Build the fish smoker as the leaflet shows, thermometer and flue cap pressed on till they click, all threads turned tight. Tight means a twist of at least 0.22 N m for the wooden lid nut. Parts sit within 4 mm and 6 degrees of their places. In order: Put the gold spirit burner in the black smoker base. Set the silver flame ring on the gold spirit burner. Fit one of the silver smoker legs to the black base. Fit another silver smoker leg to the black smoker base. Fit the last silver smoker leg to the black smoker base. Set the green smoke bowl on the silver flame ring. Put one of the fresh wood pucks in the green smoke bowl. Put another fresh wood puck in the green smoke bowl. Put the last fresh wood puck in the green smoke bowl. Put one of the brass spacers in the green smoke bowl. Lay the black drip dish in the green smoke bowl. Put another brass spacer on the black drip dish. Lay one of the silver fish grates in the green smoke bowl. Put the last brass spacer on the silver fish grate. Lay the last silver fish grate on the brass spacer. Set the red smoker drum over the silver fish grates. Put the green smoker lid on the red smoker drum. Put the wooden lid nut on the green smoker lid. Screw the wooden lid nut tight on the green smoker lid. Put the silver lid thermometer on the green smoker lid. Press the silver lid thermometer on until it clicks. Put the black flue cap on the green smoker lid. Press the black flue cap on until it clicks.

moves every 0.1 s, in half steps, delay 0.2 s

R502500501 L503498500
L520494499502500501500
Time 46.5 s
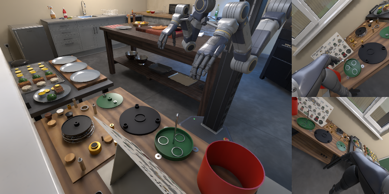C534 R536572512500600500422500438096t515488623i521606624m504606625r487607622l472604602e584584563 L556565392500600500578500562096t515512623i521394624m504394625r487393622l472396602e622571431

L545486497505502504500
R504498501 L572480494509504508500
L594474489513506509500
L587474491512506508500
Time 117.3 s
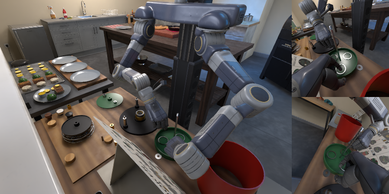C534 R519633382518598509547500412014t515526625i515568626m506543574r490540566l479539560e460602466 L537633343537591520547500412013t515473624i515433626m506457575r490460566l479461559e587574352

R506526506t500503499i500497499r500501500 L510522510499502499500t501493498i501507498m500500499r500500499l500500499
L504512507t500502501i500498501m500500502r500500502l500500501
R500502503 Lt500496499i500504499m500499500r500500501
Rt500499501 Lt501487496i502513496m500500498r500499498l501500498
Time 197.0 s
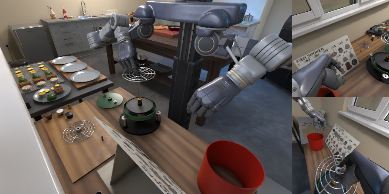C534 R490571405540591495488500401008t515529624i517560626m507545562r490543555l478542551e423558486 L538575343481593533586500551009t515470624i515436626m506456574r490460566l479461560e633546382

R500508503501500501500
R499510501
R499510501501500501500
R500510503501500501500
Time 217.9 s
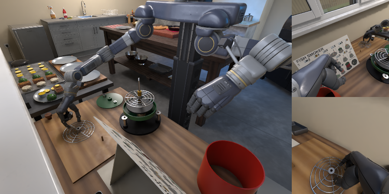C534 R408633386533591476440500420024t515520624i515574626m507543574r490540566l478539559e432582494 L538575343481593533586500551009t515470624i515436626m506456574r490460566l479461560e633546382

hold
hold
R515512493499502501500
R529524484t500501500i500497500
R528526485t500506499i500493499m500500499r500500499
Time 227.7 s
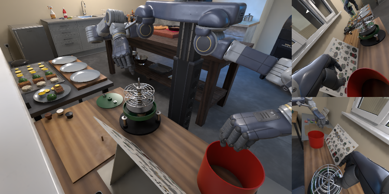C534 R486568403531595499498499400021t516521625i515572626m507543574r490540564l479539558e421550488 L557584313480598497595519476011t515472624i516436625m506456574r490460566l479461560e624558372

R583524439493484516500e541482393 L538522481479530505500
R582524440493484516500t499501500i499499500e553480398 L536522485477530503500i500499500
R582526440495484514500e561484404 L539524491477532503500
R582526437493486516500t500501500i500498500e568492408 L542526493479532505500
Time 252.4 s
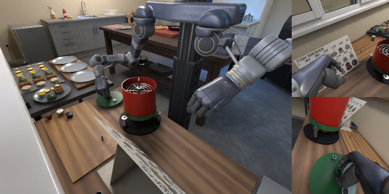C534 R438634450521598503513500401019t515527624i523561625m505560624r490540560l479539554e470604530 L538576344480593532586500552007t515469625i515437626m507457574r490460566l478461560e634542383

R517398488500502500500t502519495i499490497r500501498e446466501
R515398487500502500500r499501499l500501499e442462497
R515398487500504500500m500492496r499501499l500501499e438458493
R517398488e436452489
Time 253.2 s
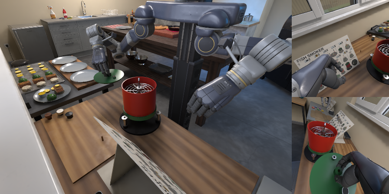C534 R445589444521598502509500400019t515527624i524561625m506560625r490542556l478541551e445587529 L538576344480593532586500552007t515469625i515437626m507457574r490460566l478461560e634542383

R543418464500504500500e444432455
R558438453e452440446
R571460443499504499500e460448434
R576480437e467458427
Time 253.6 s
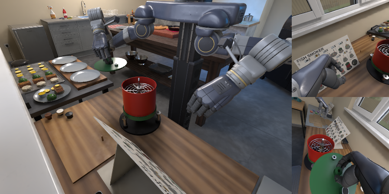C534 R452570437521598502507501400019t515527624i524561625m506560625r490543556l478542551e432572521 L538576344480593532586500552007t515469625i515437626m507457574r490460566l478461560e634542384

R578494436500504500500e473462419
R578500436e478464416
R579504437499504499500e488464411
R578510439
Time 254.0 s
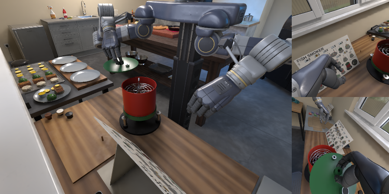C534 R469566422521598502504501400019t515527624i524561625m506560625r490543556l478542551e424561505 L538576344480593532586500552007t515469625i515437626m507457574r490460566l478461560e634542384

R574518440500504500500
R557522452
R537522469
R517514488t501518494i498490496
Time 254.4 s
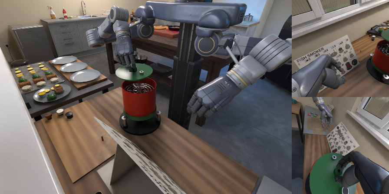C534 R486570408521598502502501400019t515527624i524561625m506560625r490543556l478542551e422554484 L538576343480593532586500552007t515469625i515437626m507457574r490460566l478461560e634542384

hold
R499498504
hold
hold
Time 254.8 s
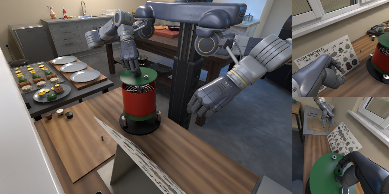C534 R489572405521598501502501400019t515526624i523561625m506559624r490543556l478542551e423554478 L538576343480593532586500552007t515469625i515437626m507457574r490460566l478461560e634542384

R501502501497498503500
R503508503497496506500
R503508506497496506500
R503508506497496506500
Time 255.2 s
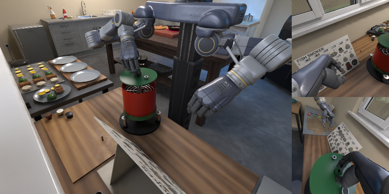C534 R489573404520598500503500400019t515526624i523561625m506559624r490543556l478542551e424555478 L538576343480593532586500552007t515469625i515437626m507457574r490460566l478461560e634542384

R502508504
R502508504e500500503
R500510503e497502509
R500508503
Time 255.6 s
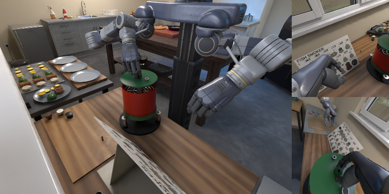C534 R490575405516599500505499400019t515526624i523561625m506559624r490543556l478542551e424555478 L538576343480593532586500552007t515469625i515437626m507457574r490460566l478461560e634542384

R500508503
R500510503
R500508503
R499508504
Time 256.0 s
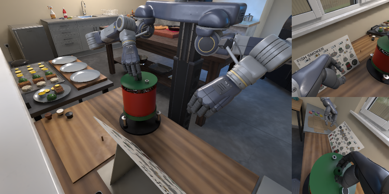C534 R490578405517599500505499400019t515526624i523561625m506559624r490543556l478542551e424556479 L538576343480593532586501552007t515469625i515437626m507457574r490460566l478461560e634542384

R499508504
R500508503
R501508501
R500508503
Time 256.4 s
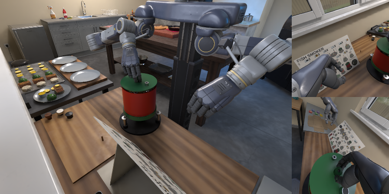C534 R490580405517599500505499400019t515526624i523561625m506559624r490543556l478542551e424558480 L538576343480593532586500552007t515469625i515437626m507457574r490460566l478461560e634542384

R500508503
R500510503
R500510503
R500506503
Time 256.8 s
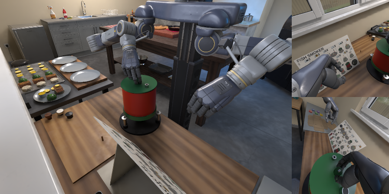C534 R490583405517599500505499400019t515526624i523561625m506559624r490543556l478542551e424559480 L538576343480593532586500552007t515469625i515437626m507457574r490460566l478461560e634542384

hold
R502502504 L500498503
hold
Rt500519495i499491497
R500498503
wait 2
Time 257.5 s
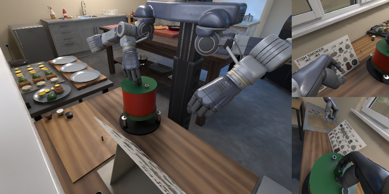C534 R490584405516599500505499400018t514526624i524561625m506559624r490543556l478542551e424561481 L538576343480593532586500552007t515469625i515437626m507457574r490460566l478461560e634542384

hold
R500498503
hold
hold
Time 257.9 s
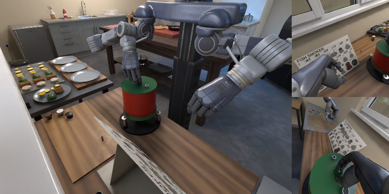C534 R490584405517599500505499400018t514526624i524561625m506559624r490543556l478542551e424560481 L538576343480593532586500552007t515469625i515437626m507457574r490460566l478461560e634542384

hold
Rt501517496i498492498 L484500523507500504500t500501500
Rt501508499i499496499m500497499 L466502545517502508500t500503500i500497500
Rt500499500i500501500m500501500 L452504562522504512500e493516487
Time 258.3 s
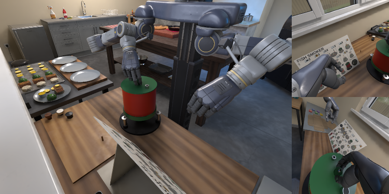C534 R490584405517599500505499400019t514526624i524561625m506559624r490543556l478542551e424560481 L538576344480592533585500552007t515469625i515437626m507457574r490460566l478461560e634542384

R500500503 L442506572526504516500e491520486
R500502506t500499500i500501500m500501500 L440506578529502516500t500502500i499497500
R500500506 L438506579529502516500t500503500
R500484506t500498500i500503500m500503500 L438506579529504516500t500503500i500497500e482536478
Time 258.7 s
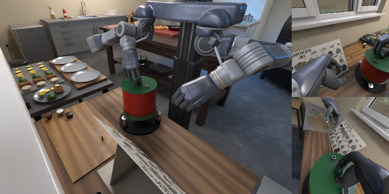C534 R490584405517599500505499400022t514524624i524562625m506561624r490543556l478542551e424560481 L526577359472582550587500550012t515472625i516434626m507457574r490460566l478461560e632546381

R496466507t500497499i500506499m500508500r500499502l500499501 L440506578529504516500t500503500e478536476
R475454509499504501500t501492500i500512500m500514500r500498503l501498503 L440506578529502516500t500503500i500497500e475540477
R448452508499506501500t501499500i500505500m500507501r500498507l501498506 L441508576529502516500i500497500e473542477
R421464510500508503500t501497501i500506501m500506501r500500504l500499504 L451506563523502514500t500502500e475536479
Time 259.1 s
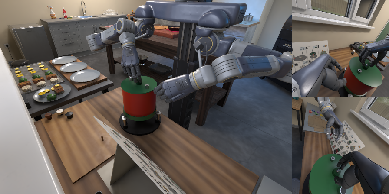C534 R489579405516599499505499400030t514522624i524567625m506567624r490543557l478541552e424558480 L512578376465565567588499547016t515476625i515431626m507457574r490460566l478461560e629554377

R403482512502510504500t501499500i500504500m500503500r500500503l500500502 L466504545516502510500e478528485
R398502511502512504500m500503500r500500502l500500502 L482502524
R400518507500512503500t500499500 L496500510501500501500
R402532504500510503500m500501500r500500502 L501498501
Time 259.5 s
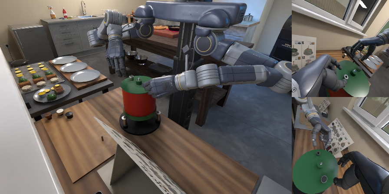C534 R470573407514599499497499400042t515518624i524575625m506575625r490541562l478540557e422556490 L503579389461550577589499545020t515478625i515429626m507457574r490460566l478461560e623562372

R405542501502510504500r500500502l501500501 L503498500
R407548499502512504500e509522537
R409548499502512504500i500501500m500501500r500499501
R409548499502512504500r500499501l500499501
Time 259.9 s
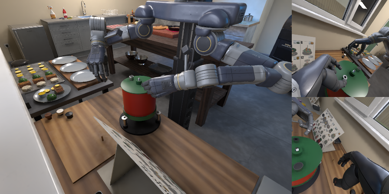C534 R448581408512599498489500401044t515517625i524576625m506576625r490541565l478540559e424563502 L502578389461550577589499546020t515478625i515429626m507457574r490460566l478461560e623562372

R409550499500512506500t500499500
R408548501500512506500
R409548499502510504500e506512506
R409548499500510503500e504510501
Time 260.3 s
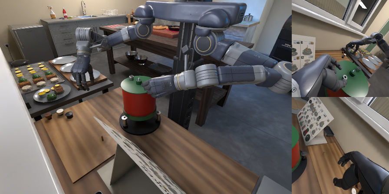C534 R427592408509600499480500402045t515517625i524577625m506577625r490540566l478539560e426568507 L502578389461550577589499546020t515478625i515429626m507457574r490460566l478461560e623562372

R409548499499512504500i500501500m500501500e504512496
R411550501500512506500e503510489
R411548501500512506500t500499500e500506483
R409548499502512504500
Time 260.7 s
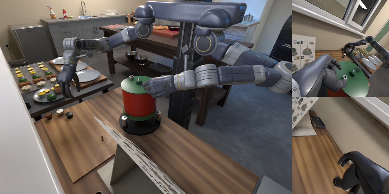C534 R406603407506600499472500404046t515516625i524577625m506578625r490540566l478539560e427570507 L502578389461550577589499546020t515478625i515429626m507457574r490460566l478461560e623562372

R409548499502510504500
R411548498500510506500
R411548498500512506500i500501500m500501500
R409546499500512506500
